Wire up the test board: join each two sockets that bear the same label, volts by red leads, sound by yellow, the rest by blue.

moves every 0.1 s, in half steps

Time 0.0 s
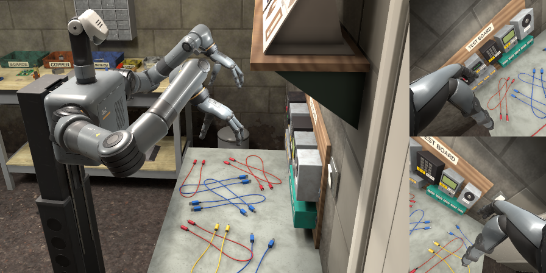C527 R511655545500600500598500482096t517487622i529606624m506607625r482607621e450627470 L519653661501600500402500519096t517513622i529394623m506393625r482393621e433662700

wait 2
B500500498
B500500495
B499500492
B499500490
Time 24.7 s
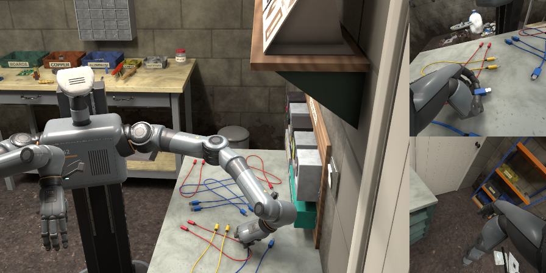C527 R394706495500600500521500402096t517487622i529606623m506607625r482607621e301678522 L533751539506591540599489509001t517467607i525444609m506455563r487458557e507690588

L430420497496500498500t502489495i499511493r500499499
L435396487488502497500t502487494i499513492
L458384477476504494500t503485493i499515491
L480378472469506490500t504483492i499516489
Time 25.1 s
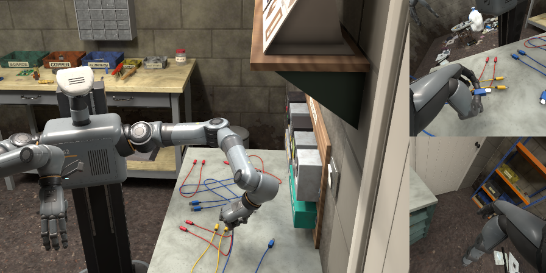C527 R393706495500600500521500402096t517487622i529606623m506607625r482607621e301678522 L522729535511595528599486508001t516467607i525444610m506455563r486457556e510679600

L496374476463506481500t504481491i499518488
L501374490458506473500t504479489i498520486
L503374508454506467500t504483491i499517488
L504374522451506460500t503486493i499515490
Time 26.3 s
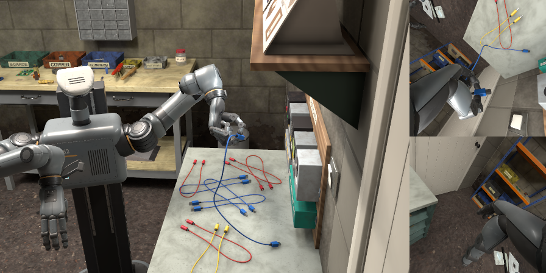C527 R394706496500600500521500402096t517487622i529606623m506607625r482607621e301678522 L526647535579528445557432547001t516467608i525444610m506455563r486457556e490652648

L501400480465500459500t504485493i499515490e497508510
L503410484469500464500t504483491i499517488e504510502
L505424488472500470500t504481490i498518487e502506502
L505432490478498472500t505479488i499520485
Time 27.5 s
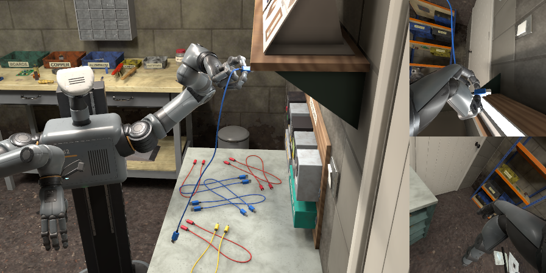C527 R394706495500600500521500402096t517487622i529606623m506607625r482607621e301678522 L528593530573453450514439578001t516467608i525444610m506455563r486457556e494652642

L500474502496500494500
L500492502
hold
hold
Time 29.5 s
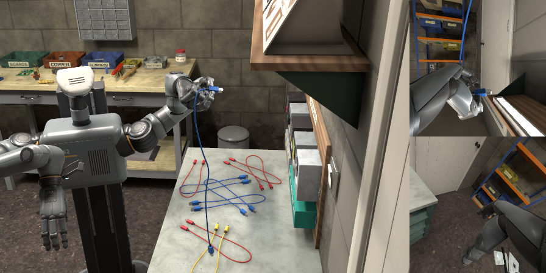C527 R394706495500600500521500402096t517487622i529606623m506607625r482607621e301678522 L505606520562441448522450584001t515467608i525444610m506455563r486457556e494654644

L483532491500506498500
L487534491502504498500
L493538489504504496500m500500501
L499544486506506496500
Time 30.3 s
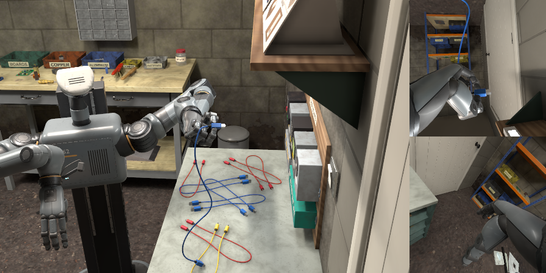C527 R393706496500600500521500402096t517487622i529606623m506607625r482607621e301678522 L508630508551444434526437573001t516467608i525444610m506455563r486457556e495656644

L563586432519512489500
L573582437519512489500
L579586460521512487500
L579590486525512486500t504486494i499514491
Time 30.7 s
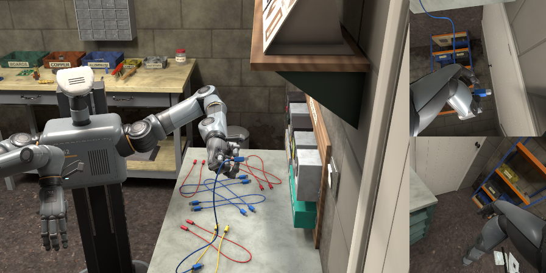C527 R394706495500600500521500402096t517487622i529606623m506607625r482607621e301678522 L523650496539451422525424560001t516467608i525444610m506455563r486457556e501660635

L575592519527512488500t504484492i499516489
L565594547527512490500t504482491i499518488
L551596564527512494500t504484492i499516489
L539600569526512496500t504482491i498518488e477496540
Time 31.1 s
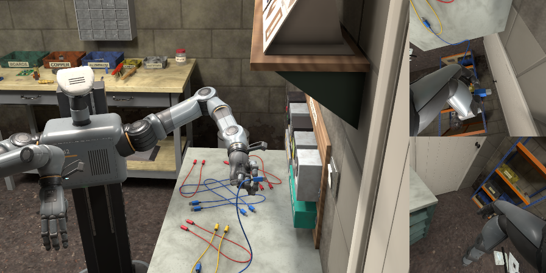C527 R394706496500600500521500402096t517487622i529606623m506607625r482607621e301678522 L536671506529465411525413542001t516467608i525444610m506455563r486457556e500663640

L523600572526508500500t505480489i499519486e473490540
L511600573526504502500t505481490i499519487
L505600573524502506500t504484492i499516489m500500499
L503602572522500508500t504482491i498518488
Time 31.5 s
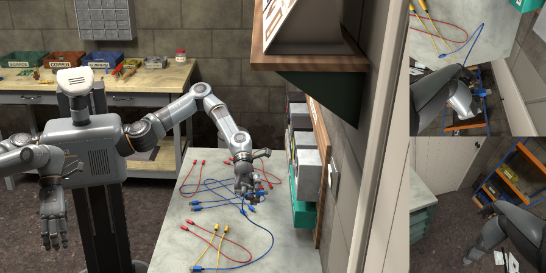C527 R394706495500600500521500402096t517487622i529606623m506607625r482607621e301678522 L539694521526483405528407525001t515467608i525444610m506455563r486457556e494662649

L503604570522498508500t505480489i499519486
L507602571522496506500t505481490i499519487
L513602567520492501500t506480490i499519486
L525600564516490497500t505482491i499518488
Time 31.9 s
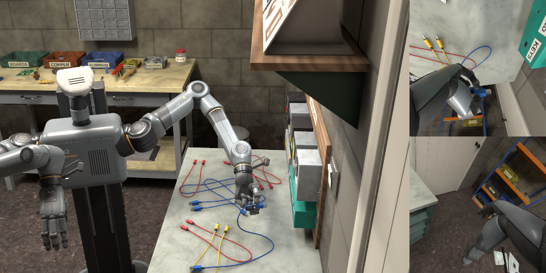C527 R394706495500600500521500402096t517487622i529606623m506607625r482607621e301678522 L541717536530497405529405512001t515467608i525444610m506455563r486457556e490662654

L550592554515488493500t505483491i499517488
L573580541513488491500t504487494i499513491r500500499
L575558521508492495500
L564538505t505485493i499515490
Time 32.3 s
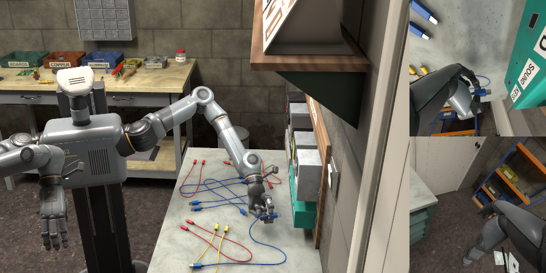C527 R394706496500600500521500402096t517487622i529606623m506607625r482607621e301678522 L556733543537502407524403507001t515467608i525444610m506455563r486457555e494667652

L542520499t505483491i499517488r500500501
L520508499t505481490i498519487m500500501
L506500500500498498500t505482491i499518488
Lt504486494i499514491m500500499r500500499
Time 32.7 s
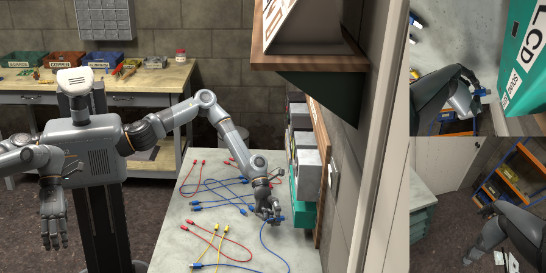C527 R394706495500600500521500402096t517487622i529606623m506607625r482607621e301678522 L560735543537502407523403507001t515467608i525444611m506455563r486457556e496669649

L500500500t504489495i499512493m500500499r500500499
hold
Lm500500501r500500501
L506498502500498502500
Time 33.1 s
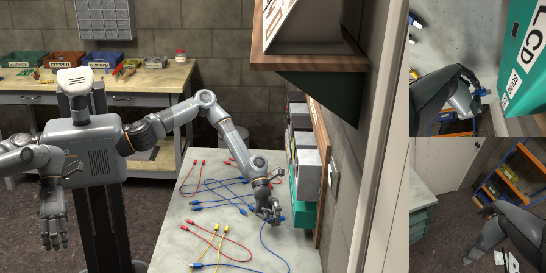C527 R394706495500600500521500402096t517487622i529606623m506607625r482607621e301678522 L560735543538502407523403507001t515467608i525444611m506455563r486457556e496669649

L512498505502496504500
L516498505504496504500
L518498505502496504500
L516498503
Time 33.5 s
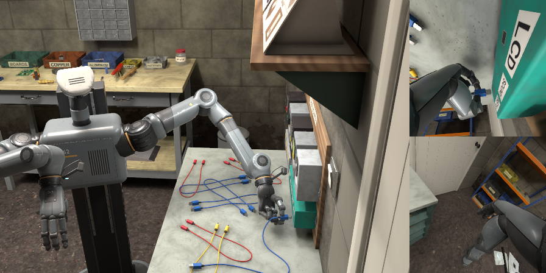C527 R394706495500600500521500402096t517487622i529606623m506607625r482607621e301678522 L564734544540505409526404507001t515467608i525444611m506455563r486457556e497667648

L510500501500498500500
L506500500
L506498500
L506498498
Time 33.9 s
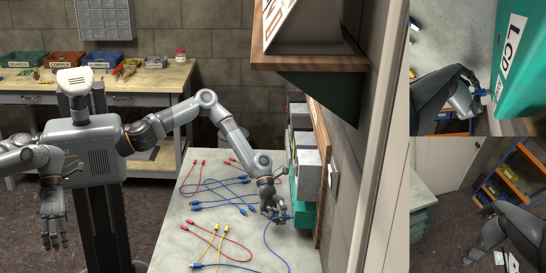C527 R393706495500600500521500402096t517487622i529606623m506607625r482607621e301678522 L565734544540505409526404507001t515467608i525444611m506455563r486457556e498667647

L508500501t504488495i499513492
L508500501t504486493i499515490
Lt505484492i499516489
Lt505482491i499518487
Lt505480490i498520486
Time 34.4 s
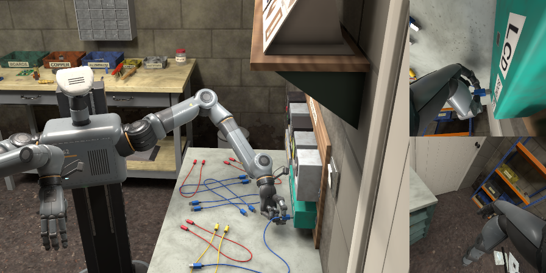C527 R393706496500600500521500402096t517487622i529606623m506607625r482607621e301678522 L565734544540505409526404507001t515467608i525444610m506455563r486457556e498668647

Lt506478488i499521484
hold
hold
hold
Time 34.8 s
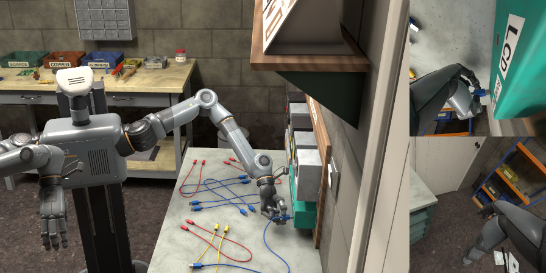C527 R393706496500600500521500402096t517487622i529606623m506607625r482607621e301678522 L565735544541505409526404507000t514466608i525444610m506455563r486457556e498668647

L498498500
L492498501
L488500501t506480490i498520486
Lt506484492i499516489m500500499r500500499
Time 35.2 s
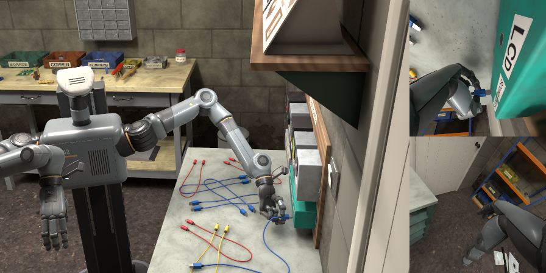C527 R394706495500600500521500402096t517487622i529606623m506607625r482607621e301678522 L564734545541505409526404507000t514466608i525444610m506455563r486457556e497667648

L496500500t505489495i499512492
hold
Li499512493
Lm500500501
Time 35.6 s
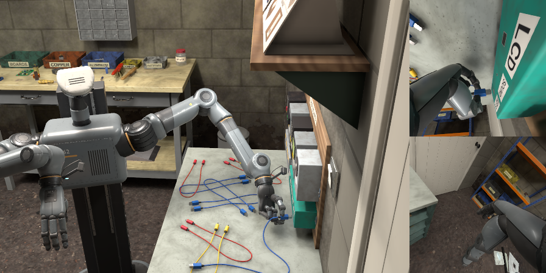C527 R394706495500600500521500402096t517487622i529606623m506607625r482607621e301678522 L564734545541505409526404507001t515467608i525444611m506455562r486457556e497667648

hold
hold
L500500500502500500500
L502502500504502500500
L504502498
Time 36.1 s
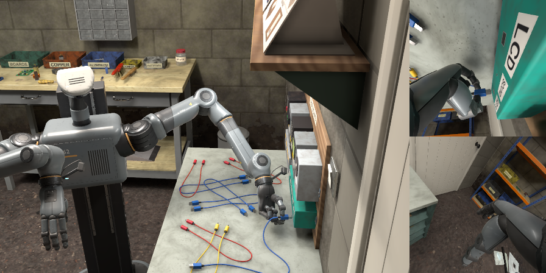C527 R394706495500600500521500402096t517487622i529606623m506607625r482607621e301678522 L564735545540506409526404505001t515467608i525444611m506455563r486457556e497667647

L506498496500500500500
L508498499
L508500501
L506500500
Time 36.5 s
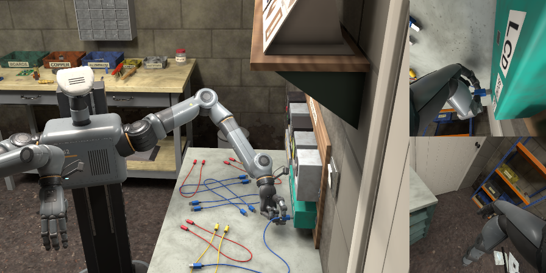C527 R393706495500600500521500402096t517487622i529606623m506607625r482607621e301678522 L565735544540506409526404505001t515467608i525444611m506455563r486457556e498667646

L508498501t504487494i499514491r500500501
Lt504485493i499516490
Lt505483491i499517488
Lt505481490i498519486
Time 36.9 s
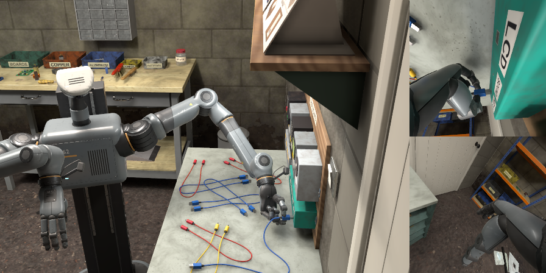C527 R393706496500600500521500402096t517487622i529606623m506607625r482607621e301678522 L565735544540506409526404505001t515467608i525444611m506455563r486457556e498667646

Lt506479489i499521485
Lt506478488i498521484
hold
hold
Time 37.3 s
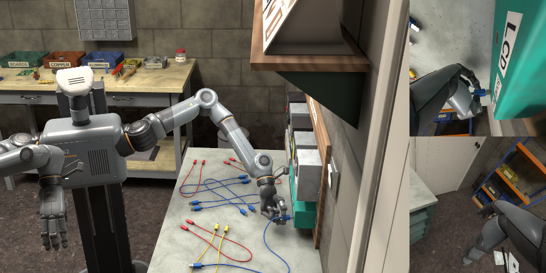C527 R393706496500600500521500402096t517487622i529606623m506607625r482607621e301678522 L565735544540506409526404505000t514466608i525444611m506455563r486457556e498667646

hold
L498500500
L490500501
L488500501t506480489i498520485
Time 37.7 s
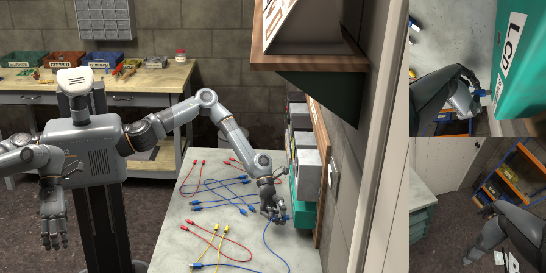C527 R394706495500600500521500402096t517487622i529606623m506607625r482607621e301678522 L565735544541506409526404505000t514466608i525444611m506455563r486457556e498667647

L492498501t506484492i499516489m500500499r500500499
Lt505489495i499512492
hold
hold
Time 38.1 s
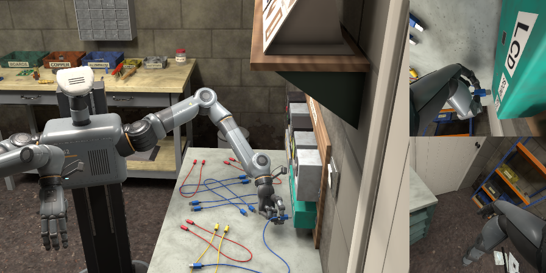C527 R394706495500600500521500402096t517487622i529606623m506607625r482607621e301678522 L564735544540506409526404505001t515467608i525444611m506455562r486457556e497667647

Lm500500501
hold
hold
L502498502500498502500
L504498504502496504500
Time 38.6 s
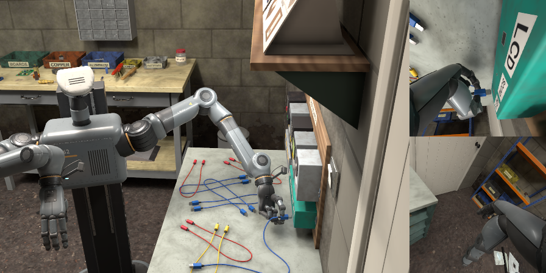C527 R394706495500600500521500402096t517487622i529606623m506607625r482607621e301678522 L564734545541507409527404505001t515467608i525444611m506455563r486457556e497666647

L506498504
L506498500
L508500501
L508500501
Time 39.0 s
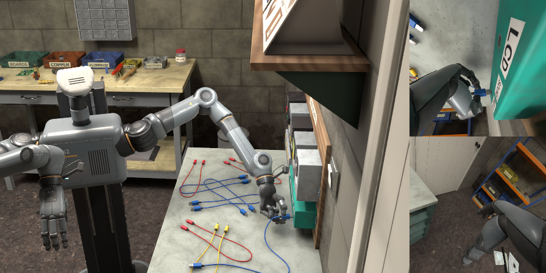C527 R394706495500600500521500402096t517487622i529606623m506607625r482607621e301678522 L565734545542508409528404505001t515467608i525444611m506455563r486457556e497666646

L506500500
L504498498
L504500500
hold
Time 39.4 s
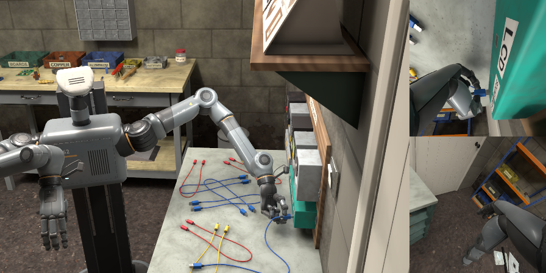C527 R393706495500600500521500402096t517487622i529606623m506607625r482607621e301678522 L566734545542508409528404505001t515467608i525444611m506455563r486457556e498666646

Lt504488495i499513492r500500501
L502500500t505486493i499515490
Lt505483491i499517488
L506500500500496500500t506481490i499519487
L510500503500494498500t506479489i499521485
